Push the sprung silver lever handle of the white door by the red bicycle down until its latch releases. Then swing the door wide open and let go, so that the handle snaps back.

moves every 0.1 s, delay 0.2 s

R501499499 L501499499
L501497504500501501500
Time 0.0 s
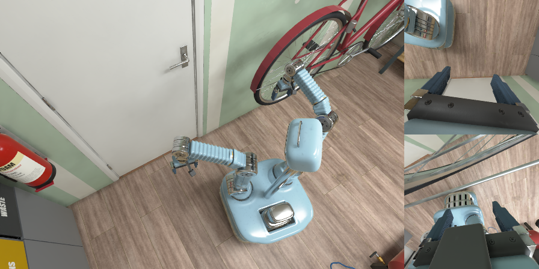C561 R619768467500600500595500531094e659743407 L478761350500600500405500469094e549738345

L501495512501501503500
L501492525502503507500
L501488539503504510500
L501485549504505513500e513500506
L501484554505506514500e514500508
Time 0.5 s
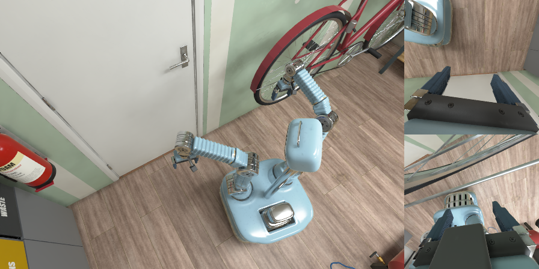C561 R619768467500600500595500531094e659743407 L479759358493600502404494472094e551738345

L501483556505507515500e512501508
L501482557505507516500e510501508
L500482556506507516500e510501509
R500498500 L499482557506508517500e509501510
L499482556506508517500e508501511
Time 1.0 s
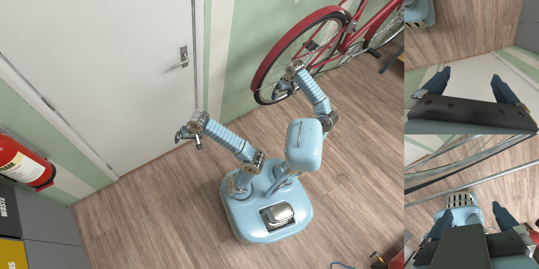C561 R619768467500600500595500531094e659743407 L479750390466593512407468483094e558739350

L499481556506508518500e508502512
L498481556507508518500e508502513
L497482553507508518500
L496482551506508518500
L496482549506508518494
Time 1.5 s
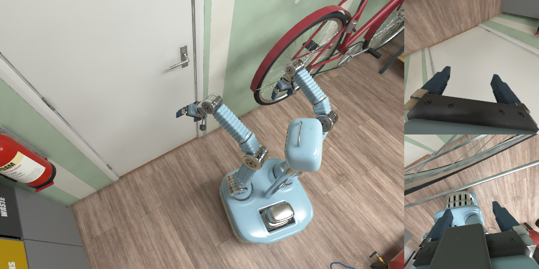C561 R619768467500600500595500531094e659744407 L478743416444579526417444490094e561739355

L496482547506508519500
L496483544506508519491
L495484542506508518500
L494484540506508518492
L494484539506508519500e507504515
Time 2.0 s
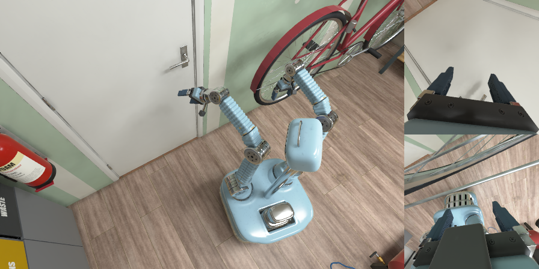C561 R619768467500600500595500531094e659743407 L477734442427554542438421494081e564741363

L494485536506508518492e506504515
L494485534506508518500
L493486532506508519492
L493487529506508519500
L492488527506508518500
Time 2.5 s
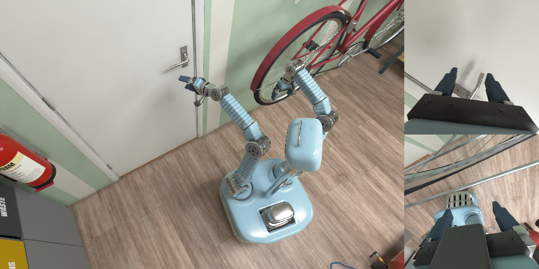C561 R619768467500600500595500531094e659743407 L474727462421525556465407492058e567742370

L492487525506508518500
L492488523505508518500
L492489520505508518500
L491490517505508518500
L493492513505506514500
